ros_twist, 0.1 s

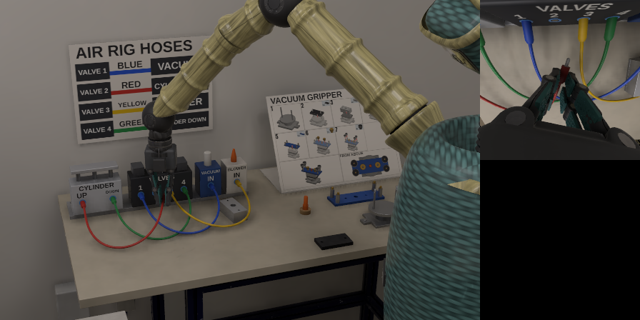R 791 -479 931, -2 1 -100, -98 -20 2, 12. Camera 243 1122 1745, 19 -90 -39, -98 -21 0

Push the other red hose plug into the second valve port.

twist: {linear: {x: 0.038, y: -0.061, z: -0.052}, angular: {x: -0.01, y: 0.03, z: 0.84}}
gripper: {position: 0.000}
